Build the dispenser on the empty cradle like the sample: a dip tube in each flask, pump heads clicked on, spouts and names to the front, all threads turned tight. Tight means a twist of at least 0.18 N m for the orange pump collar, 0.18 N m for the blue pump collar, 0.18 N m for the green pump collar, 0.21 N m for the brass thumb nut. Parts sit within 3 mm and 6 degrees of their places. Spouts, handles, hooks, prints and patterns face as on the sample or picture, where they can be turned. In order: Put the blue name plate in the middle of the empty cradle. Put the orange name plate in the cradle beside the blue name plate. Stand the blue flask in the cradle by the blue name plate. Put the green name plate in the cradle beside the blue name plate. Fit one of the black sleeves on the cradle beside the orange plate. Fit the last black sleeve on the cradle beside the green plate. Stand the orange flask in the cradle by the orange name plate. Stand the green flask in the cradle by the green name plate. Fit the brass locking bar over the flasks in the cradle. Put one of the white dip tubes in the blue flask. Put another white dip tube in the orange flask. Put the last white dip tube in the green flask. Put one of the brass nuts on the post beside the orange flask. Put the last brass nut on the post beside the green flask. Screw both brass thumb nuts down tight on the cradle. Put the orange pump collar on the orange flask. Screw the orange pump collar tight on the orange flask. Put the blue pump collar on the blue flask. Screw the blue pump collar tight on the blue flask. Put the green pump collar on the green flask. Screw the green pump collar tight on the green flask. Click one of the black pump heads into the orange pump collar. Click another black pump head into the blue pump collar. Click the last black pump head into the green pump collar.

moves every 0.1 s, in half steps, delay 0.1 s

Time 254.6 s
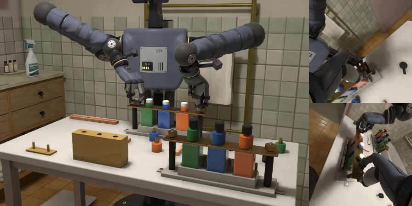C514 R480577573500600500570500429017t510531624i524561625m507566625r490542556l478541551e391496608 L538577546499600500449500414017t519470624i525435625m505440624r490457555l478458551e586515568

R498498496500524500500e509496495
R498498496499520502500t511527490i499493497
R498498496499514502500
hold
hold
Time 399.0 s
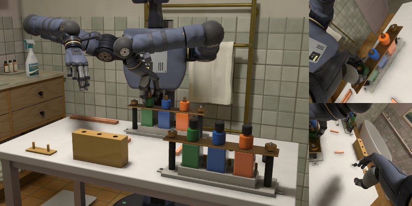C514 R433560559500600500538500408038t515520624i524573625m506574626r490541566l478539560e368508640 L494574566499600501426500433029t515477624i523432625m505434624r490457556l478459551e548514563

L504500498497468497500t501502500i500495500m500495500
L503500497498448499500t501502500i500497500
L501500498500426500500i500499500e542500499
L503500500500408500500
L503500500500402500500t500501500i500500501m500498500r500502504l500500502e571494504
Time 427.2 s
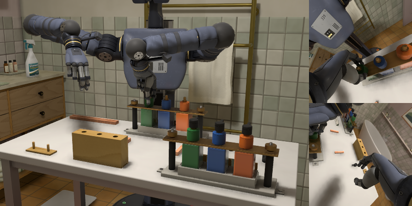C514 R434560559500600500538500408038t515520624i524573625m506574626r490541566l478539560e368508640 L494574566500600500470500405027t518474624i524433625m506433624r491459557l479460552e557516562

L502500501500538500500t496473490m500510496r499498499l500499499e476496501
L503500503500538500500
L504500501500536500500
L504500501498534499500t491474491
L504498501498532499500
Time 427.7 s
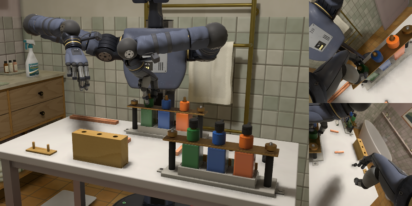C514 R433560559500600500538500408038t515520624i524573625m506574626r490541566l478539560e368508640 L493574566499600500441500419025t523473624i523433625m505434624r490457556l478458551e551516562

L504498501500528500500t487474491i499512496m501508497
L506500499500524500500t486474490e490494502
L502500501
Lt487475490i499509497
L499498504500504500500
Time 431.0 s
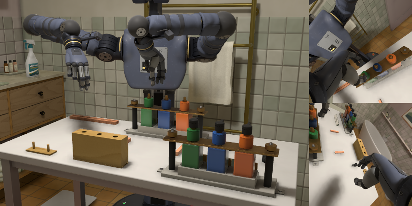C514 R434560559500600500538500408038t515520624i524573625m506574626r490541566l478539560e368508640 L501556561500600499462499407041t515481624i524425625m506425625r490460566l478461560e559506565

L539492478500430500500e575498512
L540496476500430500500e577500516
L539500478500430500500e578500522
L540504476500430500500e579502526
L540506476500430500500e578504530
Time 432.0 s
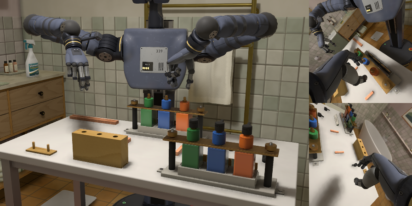C514 R434560559500600500538500408038t515520624i524573625m506574626r490541566l478539560e368508640 L523557548500600500582500442041t515481624i524425625m506425625r490460566l478461560e600507578

L540518476500430500500e557506547
L537518476500430500500e552504547
L537518476500430500500e546502548
L539520478500430500500e543510545
L539524478500430500500e541520541
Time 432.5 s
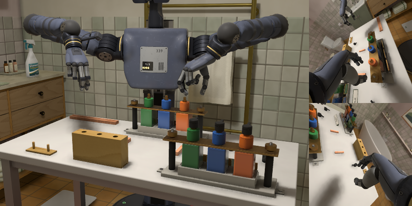C514 R434560559500600500538500408038t515520624i524573625m506574626r490541566l478539560e368508640 L533562542500600500600500505041t515481624i524425625m506425625r490460566l478461560e615508591

L539526478500430500500e537524537
L539526478500430500500e528530528
L537528476500430500500e524524525
L539530475498430499500e518518520
L539530475498428499500e513516513
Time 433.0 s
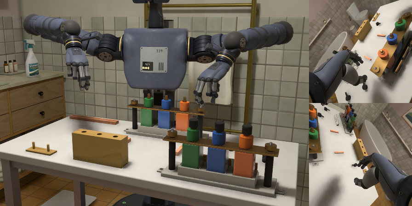C514 R434559559500600500538500408038t515520624i524573625m506574626r490541566l478539560e368508640 L544569535500600500576500565041t515481624i524425625m506425625r490460566l478461560e624514600

L539534478500428500500
L539538475500428500500e501516493
L539542475500428500500e495520483
L539546475500430500500e488512477
L537552476498432499500
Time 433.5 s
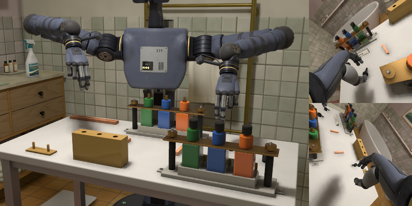C514 R434559559500600500538500408038t515520624i524573625m506574626r490541566l478539560e368508640 L555580529499600500519500598041t515481624i524425625m506425625r490460566l478461560e625519600

L535562479498436499500
L531570481500442500500
L520560488500462500500
L508542494500482500500
L504520498
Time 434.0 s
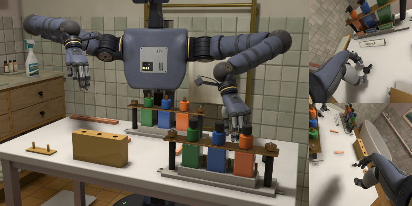C514 R434560559500600500538500407038t515520624i524573625m506574626r490541566l478539560e368508640 L562596524500600500471500596041t515481624i524425625m506425625r490460566l478461560e620523592

hold
L499500502
hold
hold
hold
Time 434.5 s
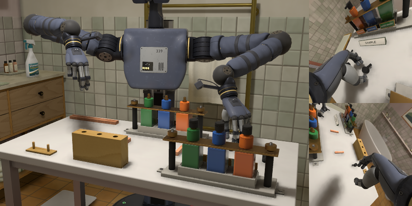C514 R434560559500600500538500408038t515520624i524573625m506574626r490541566l478539560e368508640 L562597524500600500470500595041t515481624i524425625m506425625r490460566l478461560e619524591

L501512498501500498500t500497500i500501500m500501500e495498493
L501526496t500492499i500503500m500503500r500500499l501499499e492502488
L500528497t500497500i500501500m500501500r500499500l501500500e494508492
L501522498t500501500r500500501e500516497
L500512500r500500501
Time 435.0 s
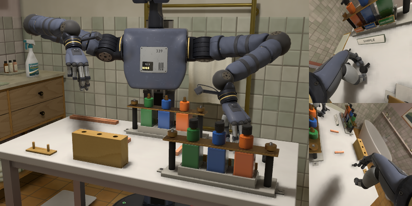C514 R434560559500600500538500407038t515520624i524573625m506574626r490541566l478539560e368508640 L562602523500600500470500595034t515476624i524427625m506427625r490460565l479461559e618524589

Lt500503500
hold
hold
Lt500496500i500504500m500504500
Lt500488500i500511500m500512500
Lt500488500i500511500
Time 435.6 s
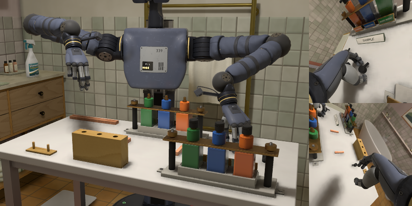C514 R434560559500600500538500408038t515520624i524573625m506574626r490541566l478539560e368508640 L562603523500600500470500595035t515478624i524428625m506428625r490460566l479461560e618526589

Lt500495500i500505500m500504500
Lt501491497i499504498m500504498r500500499l500499499
Lt503477491i498510496m500509495r500500497l500500498
Lt504465484i497517494m499516492l501500497
Lt504467484i498519493m499516492r500500497l501500497
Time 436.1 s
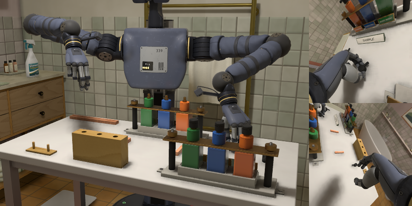C514 R434560559500600500538500408038t515520624i524573625m506574626r490541566l478539560e368508640 L562603523500600500470500595016t515467623i523435625m506437624r490460565l479461558e618526589

L500496500t503471487i498518494m499515494r500500497
L500484500t502479492i498515495m500511496r500500497l501500497
L499468502500502500500r500500497
L492444506500514500500r500500497l500500498
L486422511500528500500r500499497l500500498
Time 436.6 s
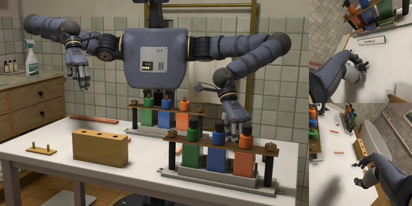C514 R434560559500600500538500408038t515520624i524573625m506574626r490541566l478539560e368508640 L562598523500600500472500596015t515467623i523435625m505438624r490460560l480461554e619525590

L476416519500546500500
L470424524500560500500e524482540
L466434526502566501500t503476490m500511495r500499498l500499499e519482536
L466444526502568501500t503473488i498517494m500513494
L466452526500568500500t504469486i498519493m500515493
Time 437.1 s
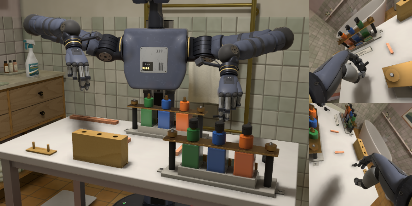C514 R434560559500600500538500408038t515520624i524573625m506574626r490541566l478539560e368508640 L555578529500600500521500598015t515467623i523435625m505438624r490459557l479460552e625520599

L466458526500568500500t504468485i498520493r499499499l500499499
L466462526500568500500
L466464526502568501500i497519493r499498499l500499499
L464468528502568501500
L464470528500570500500e488488483
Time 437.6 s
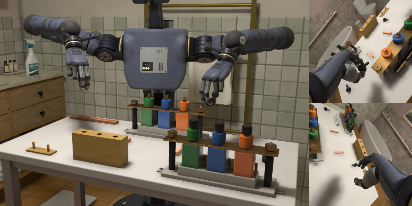C514 R434560559500600500538500408038t515520624i524573625m506574626r490541566l478539560e368508640 L545567537500600500575500566014t514467623i524436625m506438624r490457556l478459551e626520602

L466474526500570500500
L466476526500568500500t504472488i497517494m500513494l500499500
L464480528502568501500t504471487m500514494
L464482528502570501500t504470486i497518493m499514493
L466486526500568500500e463492457
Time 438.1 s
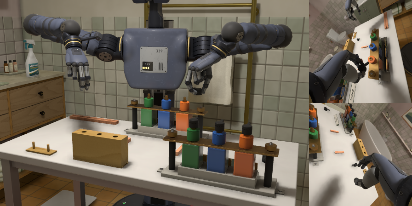C514 R434560559500600500538500408038t515520624i524573625m506574626r490541566l478539560e368508640 L536560544500600500600500507015t514467623i524436625m507438625r489457556l478458551e621518594

L466490526500568500500t503477491i498514495m499511495e459490456
L467496528500566500500t503480493i498513496m501509496e456494456
L470506524500560500500t503479492e456498459
L479514516500542500500
L488518508500522500500
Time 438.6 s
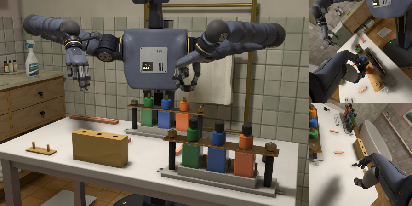C514 R434560559500600500538500408038t515520624i524573625m506574626r490541566l478539560e368508640 L527559551500600500586500450015t515467623i524436625m507438624r489457556l478458551e610516583

L496514505m499510496
hold
hold
hold
L500506497500492500500
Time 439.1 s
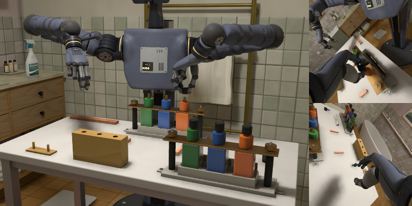C514 R434560559500600500538500408038t515520624i524573625m506574626r490541566l478539560e368508640 L526562552500600500583500445015t515467623i524436625m506438624r489457556l478458551e608517581

L500512497500484500500
L500516497500484500500t503478492i498514495
L501516498500490500500
L500514500
L500512500500498500500
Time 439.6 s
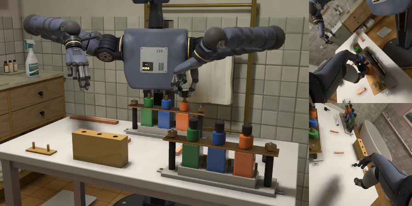C514 R434560559500600500538500408038t515520624i524573625m506574626r490541566l478539560e368508640 L526565551500600500588500453015t514467623i524436625m506438624r489457556l478458551e609518582

L500508500
Lt504474489i497515494m500512494
Lt505470487i497517494m499513494
Lt506467485i496519493m499515493
Lt506467484
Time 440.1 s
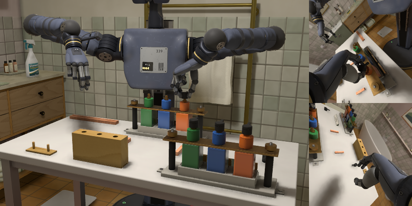C514 R434560559500600500538500408038t515520624i524573625m506574626r490541566l478539560e368508640 L526566551500600500589500454015t514467623i524437625m506438624r489457556l478458551e610519582

L500506500502500501500
L501508498503500503500i498520492
L501510498502500504500
L503516500503500505500t504468485
L502518501503500505500
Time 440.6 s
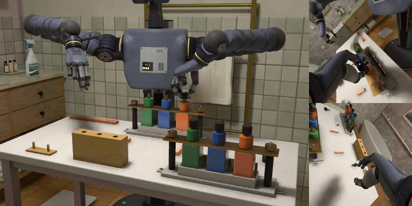C514 R434560559500600500538500408038t515520624i524573625m506574626r490541566l478539560e368508640 L526567551497600501589503454014t516466623i524436625m505439624r489457556l478458551e610520582

L502522501503500505500t504469486m500514494
L502524501
L501524498503502503500t505468485i497516494
L501520498503502503500
L502520501
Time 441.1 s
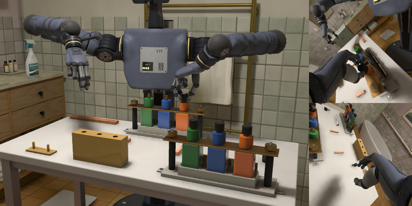C514 R434560559500600500538500408038t515520624i524573625m506574626r490541566l478539560e368508640 L526568551493600503589508454014t514466623i524437625m506439624r489457556l478458551e611522582

Lt505469486
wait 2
L500512500
L500506500501500496500
L500502500499500494500
L499498502497500495500
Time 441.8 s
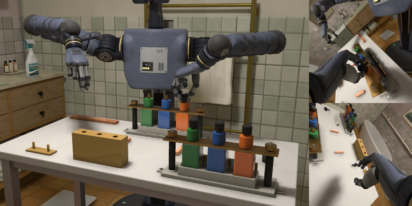C514 R434560559500600500538500408038t515520624i524573625m506574626r490541566l478539560e368508640 L526568551494600504589507454014t514466623i524437625m506439624r489457556l478458551e611522582

hold
L500498500t505472488i497514495m500512494
Lt503479492i498511497m500509496
L500498500
hold
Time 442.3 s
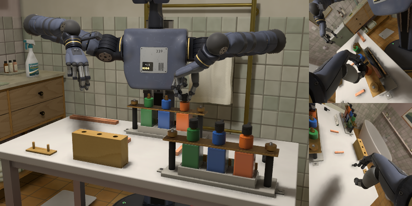C514 R434559559500600500538500408038t515520624i524573625m506574626r490541566l478539560e368508640 L526568551496600502589505454015t514467623i524436625m506438624r489457556l478458551e611522582

Lm499509496
hold
Le497488500
hold
L500498500t503477491i498512496m500510496
Lt503474489i497514495m500511495
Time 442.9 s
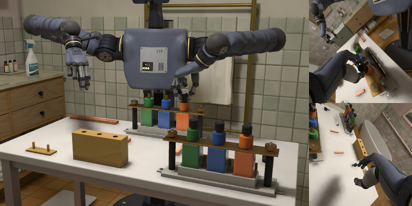C514 R434560559500600500538500408038t515520624i524573625m506574626r490541566l478539560e368508640 L526568551496600502589505454015t514467623i524436625m506438624r489457556l478458551e610520582

Lt504470486i497516494m500513493
L499496502t504467484i497517493m499515492
Lt504465483i497519493m499517492
hold
L500494500t505465483
hold
Lt504467485i498518494m500515493
Lt504469486i498517494m500514493
Lt502484495i499509498m500507497
Lt499500500i499500500m499500500
Lt500501500i499499500m499499500
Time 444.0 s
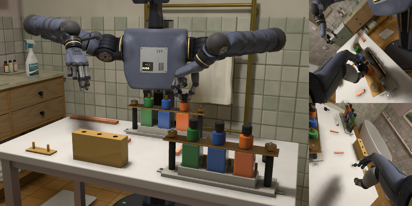C514 R434560559500600500538500408038t515520624i524573625m506574626r490541566l478539560e368508640 L526568551496600502589505454015t514467624i523436625m506439625r489457556l478458551e610520582

Lt500502500i499497500m500498500
Lt500503499i500496499m500497499
Lt500509500i500492500m500492500r500501502l500501501
Lt501510500i501490500m501490500r501504504l501502505
Li501494500r500501505l501501503
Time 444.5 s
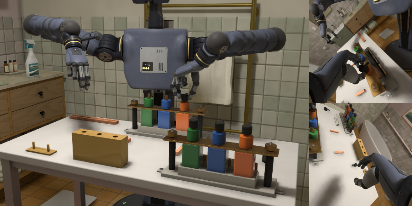C514 R434560559500600500538500408038t515520624i524573625m506574626r490541566l478539560e368508640 L526567551496600502589505454025t514472624i523431625m505434625r490457556l478458551e610520582

Lt501503500i501500500m501496500r500501503l501502505
Lr500499505l500500503
hold
Ll500500502
Lr500500502
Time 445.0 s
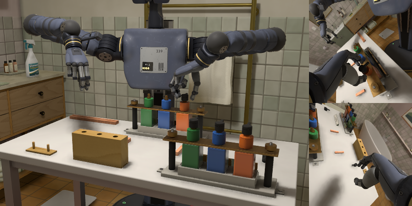C514 R434560559500600500538500408038t515520624i524573625m506574626r490541566l478539560e368508640 L526567551496600502589505454038t515480624i524427625m506426625r490459563l478460557e610520582

hold
Ll501500501
Lr500501501
hold
L499500502498500496500l500501501
L496500502496500492500
L496500502496500492500
L497498500
